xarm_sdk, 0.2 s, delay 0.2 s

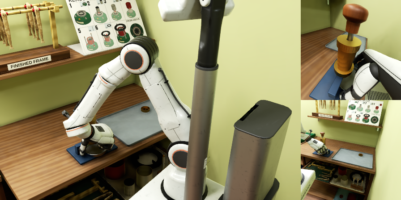R 557 -20 39, 36 -9 -93, -20 -98 2, 78, tips 22 -2 176, 21 134 178, 9 62 105, -14 58 88, -31 56 82. Base. Camera -371 759 923, 54 -69 -47, -78 -62 2
arm.set_servo_cartesian([556.6, -20.1, 38.5, 179.0, -21.7, -11.0])
arm.set_gripper_position(486)
arm.move_thumb(21.5, -1.5, 176.3)
arm.move_index(20.9, 133.8, 178.0)
arm.move_middle(9.1, 61.6, 104.5)
arm.move_ring(-14.4, 57.7, 88.4)
arm.move_little(-30.6, 56.4, 81.7)
base.move(0.0, 0.0, 0.0)

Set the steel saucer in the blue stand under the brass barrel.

arm.set_servo_cartesian([554.0, -19.4, 37.8, 179.0, -21.7, -11.0])
arm.move_thumb(21.6, -1.6, 176.4)
arm.move_index(20.9, 134.0, 178.0)
arm.move_middle(9.1, 61.7, 104.7)
arm.move_ring(-14.3, 57.7, 93.4)
arm.move_little(-29.9, 55.4, 84.1)
